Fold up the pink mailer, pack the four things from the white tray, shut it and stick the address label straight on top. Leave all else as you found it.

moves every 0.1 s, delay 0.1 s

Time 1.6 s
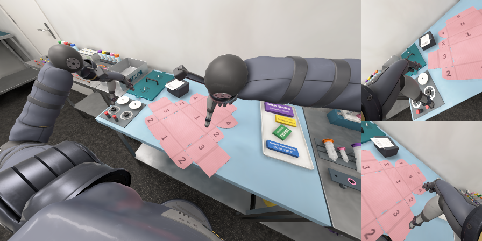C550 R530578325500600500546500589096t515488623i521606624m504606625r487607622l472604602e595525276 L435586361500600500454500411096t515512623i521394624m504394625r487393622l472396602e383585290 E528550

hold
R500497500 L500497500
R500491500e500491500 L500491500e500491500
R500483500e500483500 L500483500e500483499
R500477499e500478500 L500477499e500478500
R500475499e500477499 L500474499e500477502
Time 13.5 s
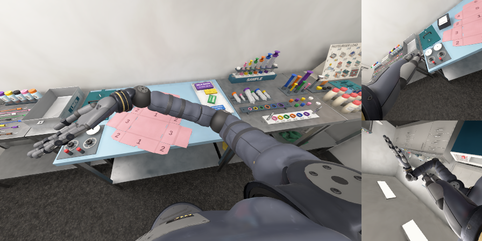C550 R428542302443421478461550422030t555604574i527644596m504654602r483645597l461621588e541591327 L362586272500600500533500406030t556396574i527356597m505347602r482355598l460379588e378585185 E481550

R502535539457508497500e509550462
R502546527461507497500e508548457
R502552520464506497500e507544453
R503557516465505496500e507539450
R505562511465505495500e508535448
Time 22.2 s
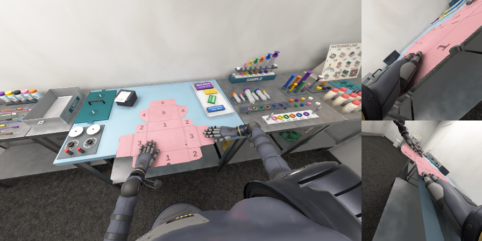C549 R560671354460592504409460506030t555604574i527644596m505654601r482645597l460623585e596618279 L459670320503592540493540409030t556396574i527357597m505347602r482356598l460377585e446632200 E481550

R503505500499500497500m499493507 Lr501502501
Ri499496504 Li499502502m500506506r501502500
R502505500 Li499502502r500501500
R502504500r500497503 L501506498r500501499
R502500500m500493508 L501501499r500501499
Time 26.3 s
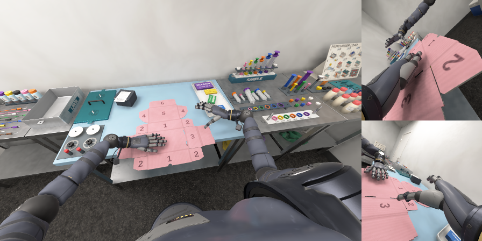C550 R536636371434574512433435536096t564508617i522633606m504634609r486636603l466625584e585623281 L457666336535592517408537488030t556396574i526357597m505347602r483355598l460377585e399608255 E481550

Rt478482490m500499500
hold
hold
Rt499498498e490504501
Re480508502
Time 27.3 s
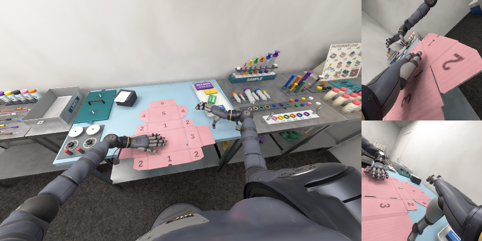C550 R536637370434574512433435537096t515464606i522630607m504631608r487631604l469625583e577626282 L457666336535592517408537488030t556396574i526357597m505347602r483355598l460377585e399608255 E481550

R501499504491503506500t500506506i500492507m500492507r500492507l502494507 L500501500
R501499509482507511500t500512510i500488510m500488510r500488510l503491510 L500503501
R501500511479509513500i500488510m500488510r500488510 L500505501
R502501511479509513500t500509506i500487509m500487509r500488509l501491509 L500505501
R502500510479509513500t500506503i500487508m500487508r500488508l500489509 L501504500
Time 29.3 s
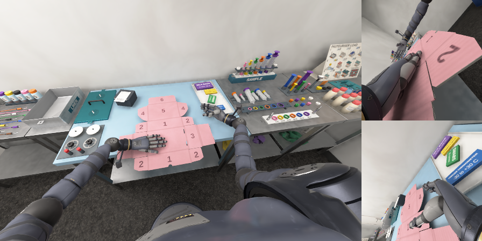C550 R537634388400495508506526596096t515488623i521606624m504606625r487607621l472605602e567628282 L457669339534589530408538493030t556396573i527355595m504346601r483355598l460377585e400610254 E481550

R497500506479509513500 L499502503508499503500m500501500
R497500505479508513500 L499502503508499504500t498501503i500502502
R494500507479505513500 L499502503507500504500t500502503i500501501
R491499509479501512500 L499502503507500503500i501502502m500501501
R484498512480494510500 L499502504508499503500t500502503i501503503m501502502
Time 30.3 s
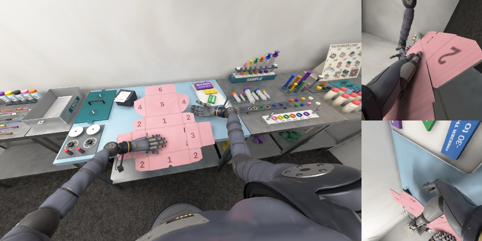C550 R522631397406471515482585549096t515488623i521606624m504606625r487607621l472605602e566622296 L456667341531580552406535503030t556396575i527356596m505347602r483355598l460377585e400613247 E481550

R448496508 Lt499501502m500501501
R452495508e482495508 L499505502499499502500
R471494503503499500500e494498503 L499507501493499501500i501503503
R491493497505499500500e500503496 L500508499487499500500
R501493493506500501500e502506491 L500508497484499500500t499501502i500504504
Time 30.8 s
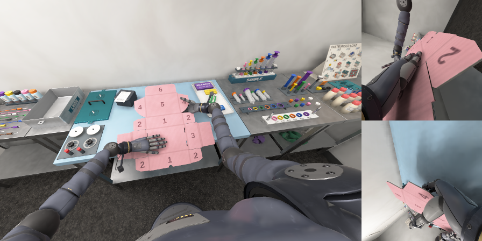C550 R499628400406469512478586547096t515488623i521606624m504606625r487607621l472605602e556620302 L457667341531581550406535502030t555396574i527356596m504346601r483355598l460377585e400613248 E481550

R502492493507500501500 L500507496483499500500
R502493493507499501500 L500507495483499499500t498500501i500504505m500502503
R501492492506499501500 L500507495482499499500t500499499l500501501
R501493492506499500500 L500507495481500500500t501499498i500504504m500503504l500501501
R501493492506499500500 L500508494481500500500r499503504l500501501
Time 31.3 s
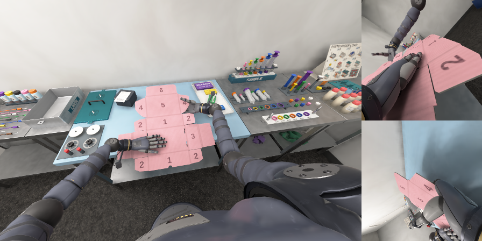C550 R500624396406467507476579557096t515488623i521606624m504606625r487607621l472605602e557623297 L457669337536590525409540491031t554397576i527357597m505345600r483353595l460376583e401610254 E481550

R502492492506499500500 L500509493481499500500
R502491491507498500500 L501509493482499500500m499503504r499505506l499502503e506494515
R505488483514495502500 L500509495487500502500i499502502r499505506l499504505
R508485475520492504500e509506488 Lm499504505r498505506
R510486470523490504500e515505489 L500509498495500504500i500499499m500506506r498506508l498506508
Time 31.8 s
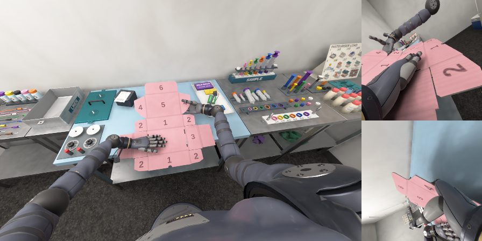C550 R501620389406465497472568568096t515488623i521606624m504606625r487607621l471605602e558625293 L458670334542591501411541481029t555396574i527360600m504345601r483351593l461372578e404608260 E481550

R511487468524489504500 Li500498499m500507507r498507508l498506508
R511490467524488503500l501499501 Li500498498m500506506l498507509
R511494466524489502500 Li500498498m499503503l499507509
R511497464524489501500 Lm499503503r498507507l499507508
R510500461524490500500 Lr498507507
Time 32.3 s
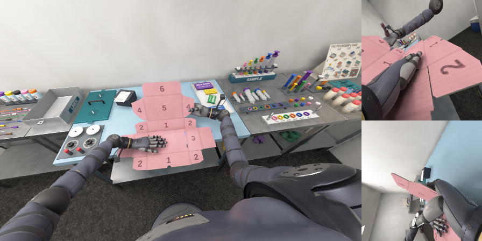C550 R507614371413468464454531583096t515488623i521606624m504607625r487607621l472604602e563627287 L458670333542591500411541481029t555396574i527357598m505346602r483354596l459376584e404608261 E481550

R511505458524492498500 Lr498507507
R511510455524495497500 Ll500505505
R510515454523498496500 Lm498503503
R509518455522500495500l499501499
R507521460518501496500
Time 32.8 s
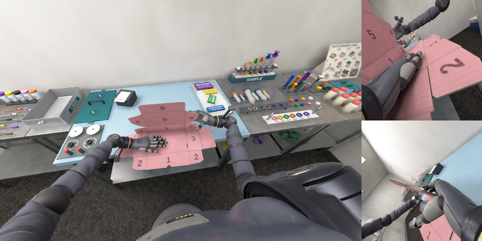C550 R513618347417493444444495583096t515488623i521606624m504607625r487607621l473603603e568630275 L458670333541591500410540482029t555396574i527356597m505347602r482355597l459378586e404608261 E481550

R506523466515501498500l499502499e509503465 Lm498503504l501504504
R504522473511502500500e512500470 Ll501504504
R502519479507502501500e507499476 Lr499506507
R501511489504502501500 Lm498503503
R500504497l499500500
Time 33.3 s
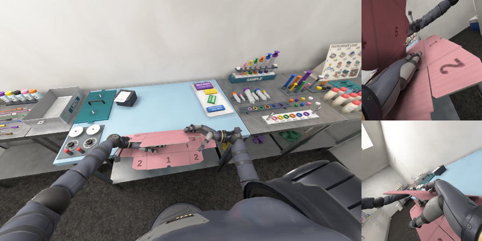C550 R516629329416510447447475581096t515488623i521606624m504607625r487607621l472606601e572632257 L458670333541591500410540482029t555396574i527356597m504347602r482355597l460378586e404608261 E481550

Lr498506506
Rl499499501 Lm498502503r498505505l501503503
hold
Lr498506506
Lm499503503
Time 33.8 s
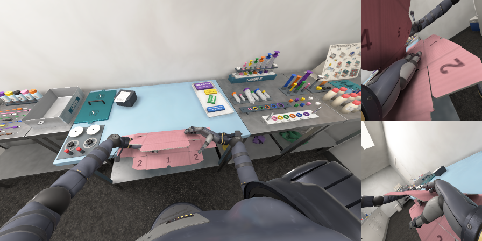C550 R516630328415511448447474581096t515487623i521606624m504607625r487607621l472606602e572632256 L458670333541591500410540482030t555396574i527356597m504346602r482355597l460378586e404608261 E481550

Rl500499501 Lm499506506
Rl500498501 Lm499506505
Lm499503502
Ll501503503
hold
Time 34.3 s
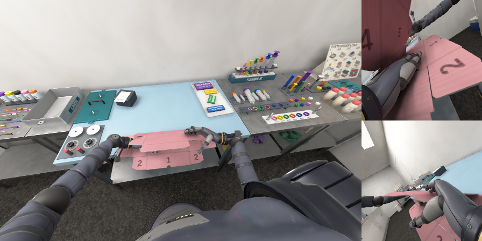C550 R516630328415511448447474581096t515487623i521606624m504607625r487607621l472604603e572632256 L458670333541591499410540481029t555396574i527356597m504347602r483355597l460378586e404608261 E481550

Lm499502502l500502503
Rl499501499 Ll500503503
Ll500503503
Rl499502499 Lm499502503r498507507l500502502
Ll500503503
hold
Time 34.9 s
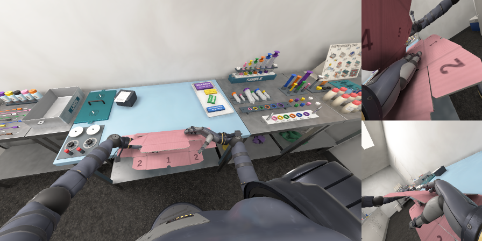C550 R516630328415511448447474581096t515488623i521606624m504607625r487607621l472603603e572632256 L458670333541591499410540481030t555396574i527356597m504346601r483355597l460377585e404608261 E481550

Rl498501499 Lm499503504
hold
Ll501503503
Lm500503503
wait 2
Lr497507508
hold
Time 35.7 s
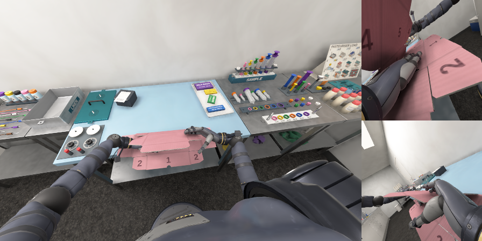C550 R516630328415511448447474581096t515488623i521606624m504607625r487607621l472604603e572632256 L458670333541591499410540481030t555396574i527356597m504346602r483355597l460378585e404608261 E481550

hold
Rl499502498 Lm500503504r497506506
Ll500502504
hold
Lm500502503r497507507
Rl499503498 Lm500502502r497508507l500504504
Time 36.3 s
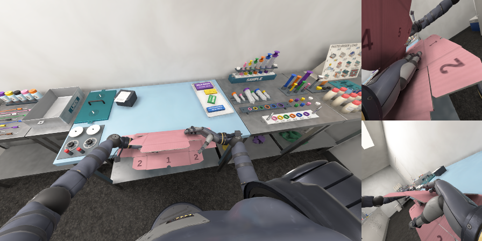C550 R516630328415511448447474581096t515488623i521606624m504607625r487607621l472604602e572632256 L458670333541591499410540481030t555396574i527356597m504346602r483355597l460377585e404608261 E481550

Ll500505505
Lm499503503r497508507
Lr497508508l500502502
Lm500503503r497509509l500502502
Rl498502498
Rl498502498 Lr498508509
Rl498502498
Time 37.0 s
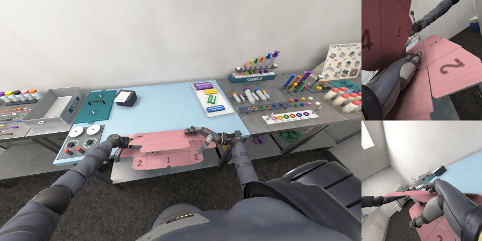C550 R516630328415511448447474581096t515488623i521606624m504607625r487607621l472605602e572632256 L458670333541591500410540481030t555396574i527356597m504347602r482356597l460378586e404608261 E481550

Rl498503498 Lr498508508
Ll500502502
Lr497507507
Rl499502498 Lr498508507
Rl499502498
Rl499502498
Lr498509509l500501502
hold
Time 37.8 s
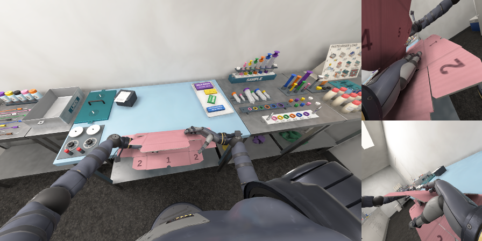C550 R516630328415511448447474581096t515487623i521606624m504607625r487607621l472606601e572632256 L458670333541591499410540481030t555396574i527356597m504347602r482355597l460377585e404608261 E481550

hold
Ll501504504
Ll501505505
Ll501504504
Lr498508509l500501501
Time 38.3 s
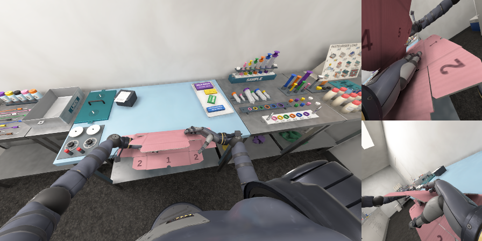C550 R516630328415511448447474581096t515487623i521606624m504607625r487607621l472606601e572632256 L458670333541591500410540481029t555396574i527356597m504347602r482356598l460378586e404608261 E481550

Rl498503498 Ll500501500
Lr498508508l500501500
Lr498507507l500501501
hold
Rl499501498 Lr498508508l500500501
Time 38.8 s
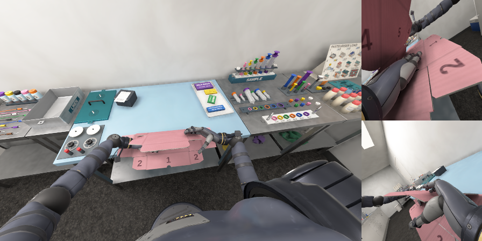C550 R516630328415511448447474581096t515487623i521606624m504607625r487607621l471607601e572632256 L458670333541591499410540481030t555396574i527356597m504347602r482355597l460377585e404608261 E481550

Rl499501499 Ll500501502
Rl499501499
hold
Ll500503503
Lr498509509l500504503
Ll500503503
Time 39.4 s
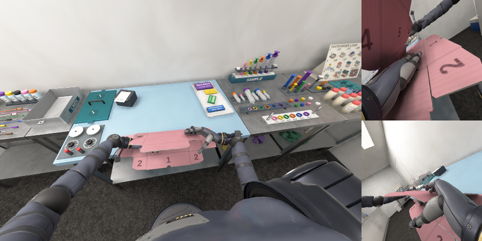C550 R516630328415511448447474581096t515487623i521606624m504607625r487607621l472606601e572632256 L458670333541591499410540481030t555396574i527356597m504346602r482355597l460377585e404608261 E481550

R499500501499500500500t500505501i500499500m500498500r500498500l499501499 Ll500501500
R497493513495503502500t500516502i500490501m500490500r500489500l500499501e502500505 Ll500501501
R495484529488508504500t500517502i500490501m500488500r500487500e506498511 Ll500501501
R495481541484512505500t500514501i500489501m500488500r500488500e502499514 Ll500502502
R496483546483514506500t500504500i500488500m500488500r500489500e494501514
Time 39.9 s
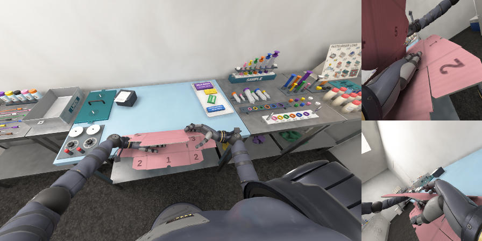C550 R515627334412504452452479585082t515500625i521597625m504598625r487597621l472605602e573632259 L458670333541591499410540481030t555396574i527356597m504347602r482355597l460377585e404608261 E481550

R497490547483516507500t500504500i500495500m500495500r500499500
R499497548483517508500i500497500m500495500r500502500e489501512 Ll500501501
R504507547484518508500m499500500r500499500e495500510
R508515545487520507500t500510500i500495500m500497500r500498500e496500507
R512521543489522506500t501520498i500489500m500495500r500497500l500499500e495500505 Lm500503504
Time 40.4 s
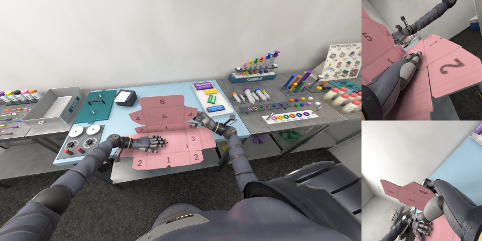C550 R514622360404481481480503598065t515508625i521588626m504588625r487592621l472605602e570632266 L458670333541591499410540481030t555396574i527356597m504347602r482355597l460377585e404608261 E481550

R514525540490522505500t500498500i500501500m500499500e495500504
R518522528494523499500t500492500i500502500m500499500r500496500l500487506e499501494 L497504500
R521515512498524491500t499488500m500501500e498503479 L498501500m500502503l499501501
R523510502500524486500e496504470 L498498500m500503503r497509508
R522508499501524484500l501493502 L498496500m500504504l499500501
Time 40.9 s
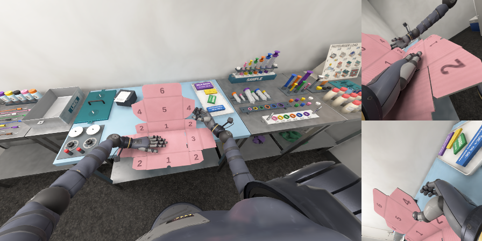C550 R523632377405480523520515597061t515510625i521586626m504585625r487587621l472595607e568632263 L458670333541591499410540481029t555396574i527356597m505347603r483356598l460378585e403608261 E481550

R518509498501522484500 L498495502m500504504r498507506l500499500
R512510497501519484500 L498495504m500499498r499504504
R506507498500510484500e515496491 L500496505500500501500m500496496
R502503499498498484500 L501497506503501501500r500500501
R501502500496491484500 L502498507505502501500l501500499
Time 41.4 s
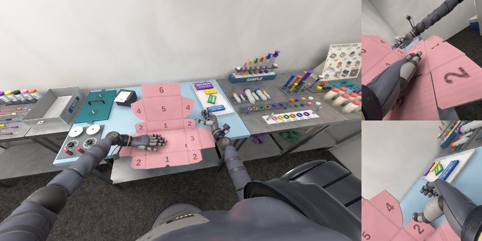C550 R532637377416506554554502584062t515508624i521585626m504585625r487586621l473588609e571632252 L458667334539592498410538480029t555396574i527356597m504349604r481362604l460377585e403606261 E481550

R500503500494488482500 L503500509506503500500m500499499r501495496
R498503500493487479500 L503502510506503500500m500499498r501495494
R498503499492486477500 L502504508505503500500r501495495
R496503499492485477500 L501505506503502500500m500499498r501500499
R494504498493485477500 L500505504m500499498r501500500l500500501
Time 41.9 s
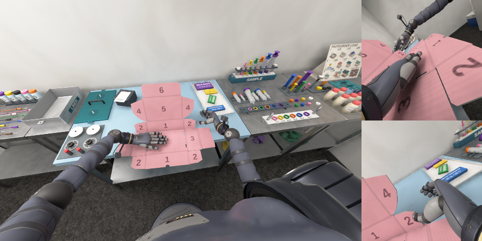C550 R531640376415541533534495594062t515508624i521585626m504585625r487586621l473588609e576631259 L459667339539592505409539489029t555396574i527356597m504347603r482357601l460377585e406606265 E481550

R493504498493485477500 L500505503501500500500m500498497r500499498
R492505498493485477500 L500506501
R491504498493485478500 L500506501m500497497
R491505498492485478500 L500506501r500499499
R491505498492485477500 L500506501m500499498
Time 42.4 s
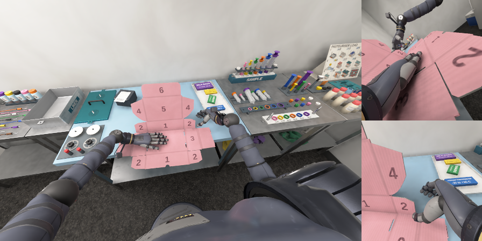C550 R528644374436576504506500600062t515508624i521585626m504585625r487586621l473588609e586625274 L459670340539592507409540490029t555396574i527356597m505347603r482356598l461377585e409607266 E481550

R491506498493485477500 L500507501
R490505497493486478500 L500508501m499499498
R492500489496491487500 Li499502503m499502502
R495494481499496498500 Li499503503
R496492474501500505500 Li499504504m499503503
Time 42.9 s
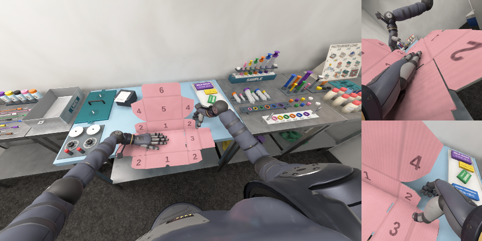C550 R525646371470594482484514598062t515508624i521585626m504585625r487586621l473588609e587618290 L459672341541591507409541491031t556396573i528354594m505344598r483353596l461377585e411607268 E481550

R496490474502501508500 Lt500501502r500502503l499500500
R491490477502501507500 Li499504504r500503503
R484491480503501505500 Li499503504m499505505
R477493484503502503500 Lm499504505l500500499
R473496488503502502500 Li498503504
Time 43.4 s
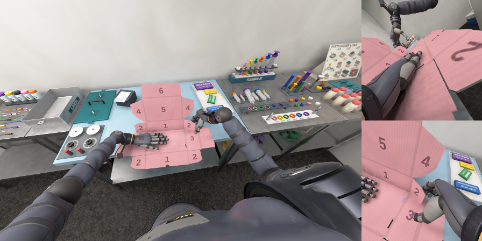C550 R520641358460591486484508598063t515508624i520587626m504585625r487586621l473588609e589621280 L459672341541591507410542491031t556396574i527355595m505345599r483354596l460377585e411607268 E481550

R471498493504501501500i501498500 Lt499501502i498504505m499504505l501500500
R470500496504501500500 L499506500i498505506r500503503
R469503501504501494500 Li499505506l500500501
R469505505504501487500 Lm499504505r500503504
R472510509504501482500i502501499 Lt499500501m499504505r500504504
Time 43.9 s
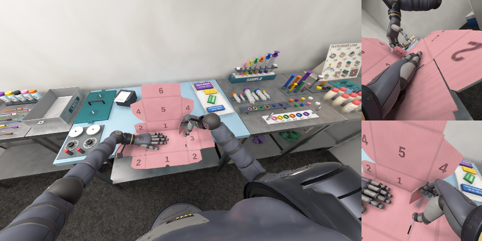C550 R505640355462592494487501599062t515508624i520584626m504585625r487586621l473588609e579626279 L459671341541591507410542491031t555396575i527356596m504346601r482355597l460377585e411607268 E481550

R476514512503500481500 Li499505505m500505506r500503504l500499499
R485511510501500487500i501502500 Lr500503503l500499498
Lt500500501i499505505
hold
Ri499501500 Li499505506l500499499
